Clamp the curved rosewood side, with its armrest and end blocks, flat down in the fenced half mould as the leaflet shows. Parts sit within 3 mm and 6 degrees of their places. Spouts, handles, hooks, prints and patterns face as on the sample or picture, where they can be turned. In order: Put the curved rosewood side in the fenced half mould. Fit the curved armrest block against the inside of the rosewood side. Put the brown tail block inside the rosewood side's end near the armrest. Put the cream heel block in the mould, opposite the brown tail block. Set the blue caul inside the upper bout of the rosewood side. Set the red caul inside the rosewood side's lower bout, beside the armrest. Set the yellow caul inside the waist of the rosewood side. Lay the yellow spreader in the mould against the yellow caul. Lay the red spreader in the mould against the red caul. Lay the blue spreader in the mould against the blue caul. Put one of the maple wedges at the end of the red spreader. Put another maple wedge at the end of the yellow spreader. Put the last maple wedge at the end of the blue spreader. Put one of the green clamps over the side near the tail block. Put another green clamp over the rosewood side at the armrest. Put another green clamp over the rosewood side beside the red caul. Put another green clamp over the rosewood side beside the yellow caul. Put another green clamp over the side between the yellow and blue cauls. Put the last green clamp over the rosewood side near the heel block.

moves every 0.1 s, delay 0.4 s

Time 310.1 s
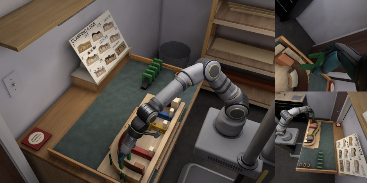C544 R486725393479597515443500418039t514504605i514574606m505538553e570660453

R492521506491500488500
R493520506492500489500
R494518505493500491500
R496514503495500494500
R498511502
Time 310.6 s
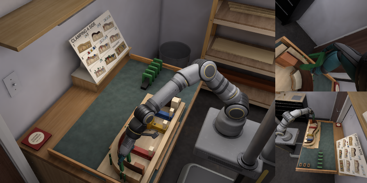C544 R485732394487599508443499418039t514504605i514574606m505538553e566665457

R497506503
R497503504501500501500
R500500502504500506500
R505499497508500511500
R511500493510500515500
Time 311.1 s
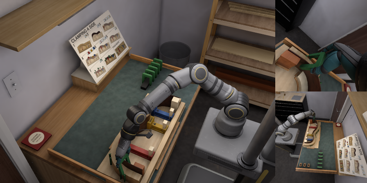C544 R483738395496600501443499418039t514504605i514574606m505538553e561672460

R512501492511500516500
R511502494509500513500
R508504496506500508500
R505506498503500504500
R502507499
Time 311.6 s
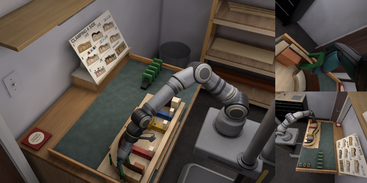C544 R485738394482598511443499418039t514504605i514574606m505538553e566665455

hold
R500505500
hold
hold
hold
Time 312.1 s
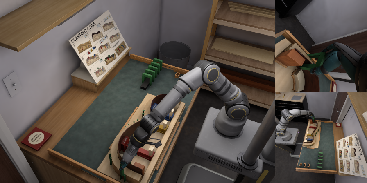C544 R487739393474595516443498418040t513503605i513574606m505538553e569661450

R499508501t503534494i502467493
R499513501500501499500t503536494i502466493
R499517501i503466493
R499519501
R499518502500501499500
R499516502
R500513502
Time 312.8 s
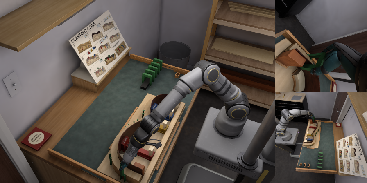C544 R487740392474595516443498418040t512503604i511573605m505538553e568662449

R500511502
hold
hold
hold
R500504501500500500500t503519499i502482499
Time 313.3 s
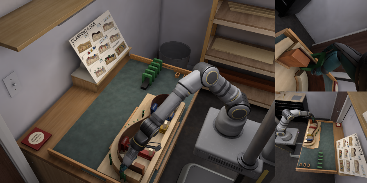C544 R486744392474595516442498419040t512503604i512573605m505538553e568663448

R500500501t501500500i500499500
Rt500499500i500501500
R500500501500500500500t500499500i500501500
Rt500499500i500502500
Rt500498500i500502500
Rt500495500i500506500m500499504
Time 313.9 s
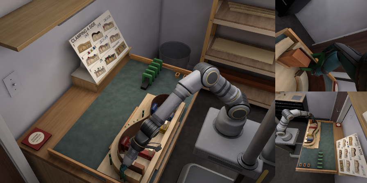C544 R486745392474595516442498419043t511501604i512575605m506538553e568662447

Rt501497500i501505500
Ri501503500m500499509
R500499501m500500507
R500495501m500500506
R500490501t500498500i500502500m499501507
R500479501t500497500i500503500m499500504
R500471502m499500500
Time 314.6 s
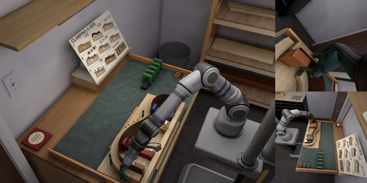C544 R487745392474595516442498419049t512497604i513581605m506536559e568662447

R500467507500501500500m500500497
R500468516500503500500
R500475530500507500500
R499483545500511500500
R500493558500514499500
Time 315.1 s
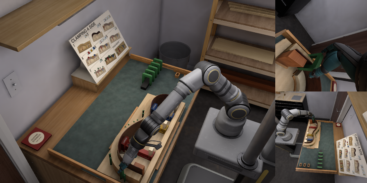C544 R486738392474595516442498419054t512494604i513584605m505537565e570660449

R500500567500516499500
R502504572499517499500
R502506574499518499500
R504506574500518499500
R504506574500519499500
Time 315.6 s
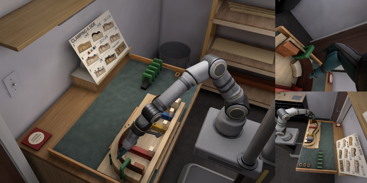C544 R486730407476595520432498426054t512494604i513584605m505537563e578655455

R506506574500519500500
R507506574500519500500
R508506574500518499500
R509506574500518499500
R510507574500518499500
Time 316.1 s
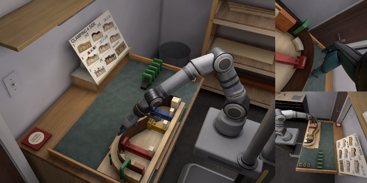C544 R488733437483596524416499446054t512494604i513584605m505537563e585651460

R511507574500518500500
R513506573500518500500
R514506572499518500500
R515506572500519500500e503504517
R516507572500519499500e502505518
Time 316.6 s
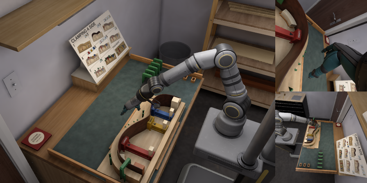C544 R491735467490596527405499470054t512494604i513584605m505537563e588651465

R517507573500519499500e501506518
R518506572499518500500e499507517
R519506572499518500500e499508517
R520506571500518500500e498509517
R521506571500518500500
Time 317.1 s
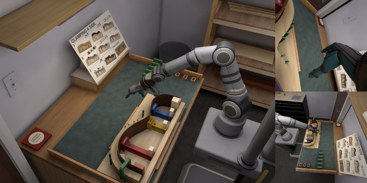C544 R498738497498596528400499495054t512494604i513584605m505537563e590653471

R522507570500518500500
R523506568500518500500
R523506564500517500500
R521505555500514500500
R517504545500512500500
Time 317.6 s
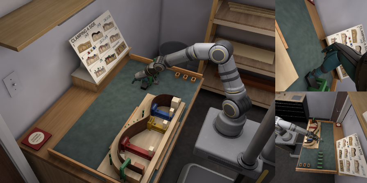C544 R506741526505596526402499521054t512494604i513584605m505537563e589656479

R512503531500508500500
R508501521500506500500
R504501511
R502500505
hold
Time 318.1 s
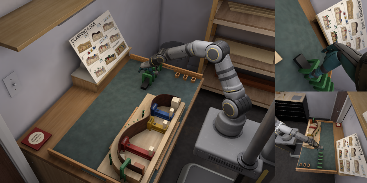C544 R515743549511597524409500541054t512494604i513584605m505537563e588661486

hold
hold
hold
hold
hold
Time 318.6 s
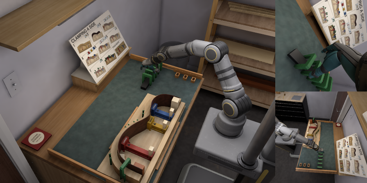C544 R516744553512597523411500545054t512494604i513584605m505537563e588662487

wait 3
R500503500
R499506500
R498513500
R498519500
R498524501
R499525500
R500521500
R500514500
R500508501
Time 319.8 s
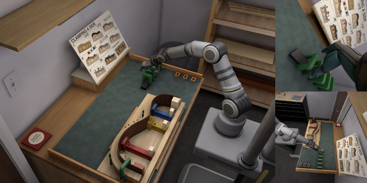C544 R516748553512597523411500545054t512494604i513584605m505537563e586664488

hold
R500501500
hold
Rt500506500i500495500
hold
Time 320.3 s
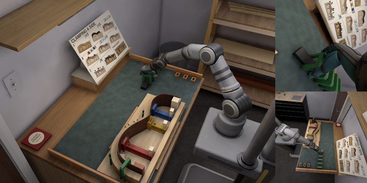C544 R515755553512596523411500545054t512494604i513584605m505537563e584667489

Rt500506500i500496500
Rt500506500i500496500
Rt500506500i500495500
Rt500506500
Rt500502500i500499500
Rt500507501i500494501m500500499
Rt501511501i501489501m500500497
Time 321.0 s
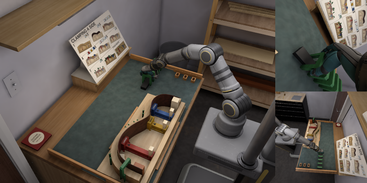C544 R515755553512596524411500545043t512502604i513578605m505537563e584667489

Rt501513500i501487500
Rm500500497
Ri500488500m500500497
hold
Rm501500497
hold
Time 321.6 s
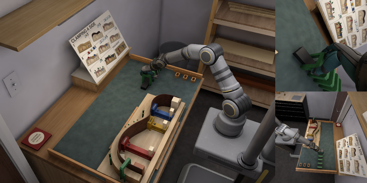C544 R515755553512596524411500545040t513504605i513576606m505537560e584667489

hold
R500496500t500520499i501481500m500500498
R500490500t501528497i502473498m500500498
R500479500t501528496i502472497m500500498
R500469499t502529496m500501498
R498462493
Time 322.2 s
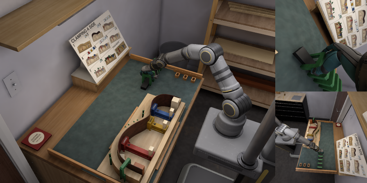C544 R515755553512596523411500545039t513504605i512576605m506537556e584667489

R495459484500498500500i503472497
R491462468500496500500
R487467453500494500500
R483474441500492500500
R481481434499491500500
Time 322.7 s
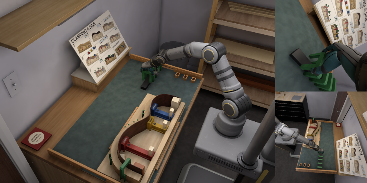C544 R515745552512596524411500545039t512505605i512575606m506538553e587662486

R480486431499491500500
R480488430499491500500
R480489430500491500500
R480489430500491500500
R480490430500491500500
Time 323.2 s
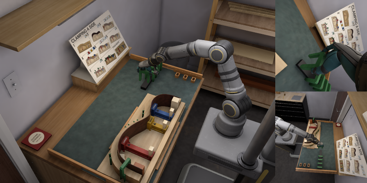C544 R509733531509597525407499536039t512505605i514576606m506538553e590653473

R480489430500490500500
R480489430499490500500
R480489430499490500500
R480490430499491499500
R480489430500491499500
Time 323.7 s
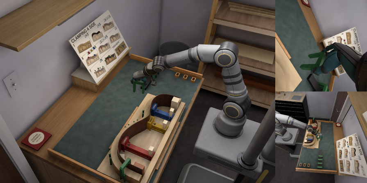C544 R500729502506596526403499523039t512505605i514576606m506538553e591649462

R480489430500491500500
R480489430500490500500t503528495i500471496
R480489430499490500500
R480489430499490500500e484507492
R480489430499491500500
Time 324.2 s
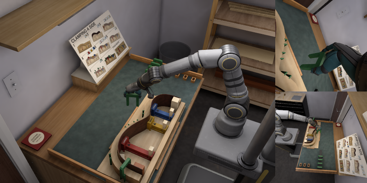C544 R492724473503596526401500510039t512505605i514576606m506538553e589649456

R480489431500491501500
R480489430500491501500
R481490431500490501500
R482494435500491500500
R483499442499492500500
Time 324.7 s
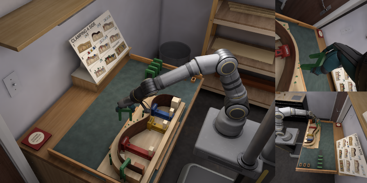C544 R483720444499597526400500497039t514505604i511575605m506538553e582652451

R487509454499494500500
R491516468499495501500t500528496
R495518482
R498515493
R499509498500500500500
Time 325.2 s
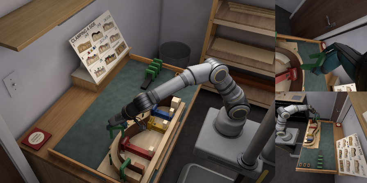C544 R475718417496597526401500484039t514505604i511575605m506538553e572659444

R500505501
hold
hold
hold
Rt499529496i504472497
